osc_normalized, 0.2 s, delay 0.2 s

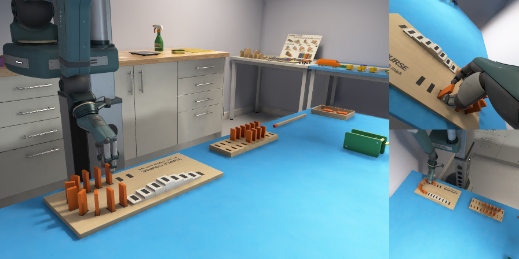R 69 397 63, 0 7 -100, 7 100 7, 17, tips 15 25 124, 15 70 125, 6 44 72. Base. Camera 483 1120 433, -68 -66 -31, -70 71 2

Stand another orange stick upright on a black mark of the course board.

[-0.012, 0.023, 0.095, -0.015, -0.005, -0.002, 0.63, 0.000, 0.000, 0.000, 0.000, 0.000, 0.000, 0.000, 0.000, 0.000, 0.000, 0.000, 0.000]
